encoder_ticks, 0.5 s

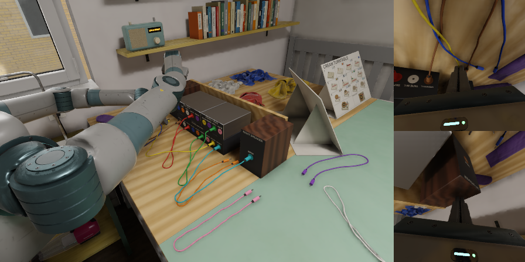R joints 86 -3 -64 28 62 -52 22, 973 31 196, 65 32 -69, -21 95 25, 2. L joints 78 17 -90 78 47 -69 69, 817 53 18, 57 -1 -82, 1 100 0, 3. Torso joints 670. Base. Camera -64 -543 595, 77 35 -53, 38 -92 -7
3025,2010,1325,2366,2759,1458,2300,2,2939,2242,1023,2934,2587,1266,2831,3,670,0,0,2048

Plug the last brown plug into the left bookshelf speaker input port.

3023,1984,1335,2298,2781,1463,2255,7,2939,2274,1024,2954,2636,1347,2678,1,669,0,0,2048
